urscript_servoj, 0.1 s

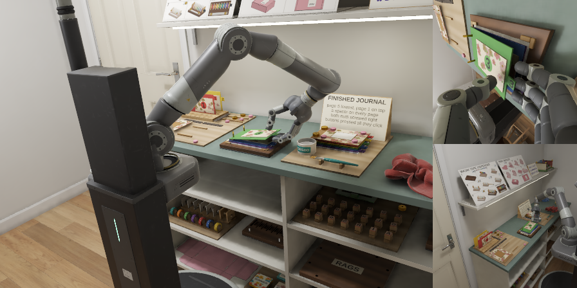R joints 44 41 10 84 -15 111 7, 513 -185 898, -18 69 -70, 4 -71 -70, 28, tips 0 -27 176, 30 25 178, 0 25 178, -30 25 178. Torso joints 633. Base. Camera -722 -909 1435, 71 60 -37, 61 -79 -11
servoj([0.7594, 0.7187, 0.1769, 1.4683, -0.2604, 1.9422, 0.1180])
rq_move(208)
set_thumb([0.000, -0.027, 0.176])
set_index([0.030, 0.025, 0.178])
set_middle([0.000, 0.025, 0.178])
set_ring([-0.030, 0.025, 0.178])
set_torso([0.633])
set_base([0.000, 0.000, 0.0000])

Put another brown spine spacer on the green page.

servoj([0.7165, 0.6711, 0.1375, 1.4850, -0.2783, 1.8551, 0.1951])
set_base([0.000, 0.000, -0.0002])
